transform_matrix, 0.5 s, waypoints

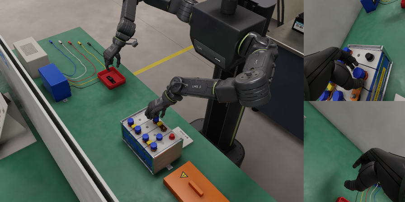R 467 -285 217, 0 0 -100, 100 1 0, 22, tips 12 15 105, 13 63 105, 5 36 62, -8 34 55, -18 33 50. L 460 48 160, -2 1 -100, -83 56 2, 33, tips 13 -17 104, 20 -62 106, 5 -62 106, -8 -34 55, -18 -32 50. Base. Camera 959 684 1055, -42 -57 -71, -80 60 0
right matrix: -0.013 1.000 0.002 0.467 1.000 0.013 0.000 -0.285 0.000 0.002 -1.000 0.217; gripper: 0.022; thumb: 0.012 0.015 0.105; index: 0.013 0.063 0.105; middle: 0.005 0.036 0.062; ring: -0.008 0.034 0.055; little: -0.018 0.033 0.050
left matrix: -0.561 -0.827 -0.017 0.460 -0.828 0.561 0.014 0.048 -0.002 0.022 -1.000 0.160; gripper: 0.033; thumb: 0.013 -0.017 0.104; index: 0.020 -0.062 0.106; middle: 0.005 -0.062 0.106; ring: -0.008 -0.034 0.055; little: -0.018 -0.032 0.050
base: 0.000 0.000 0.000

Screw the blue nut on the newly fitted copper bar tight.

right matrix: -0.019 1.000 0.001 0.466 1.000 0.019 -0.006 -0.285 -0.006 0.001 -1.000 0.217; index: 0.012 0.063 0.105; little: -0.017 0.033 0.049
left matrix: 0.665 -0.747 -0.002 0.462 -0.747 -0.665 0.002 0.047 -0.003 0.000 -1.000 0.161; index: 0.021 -0.062 0.105; little: -0.017 -0.033 0.050
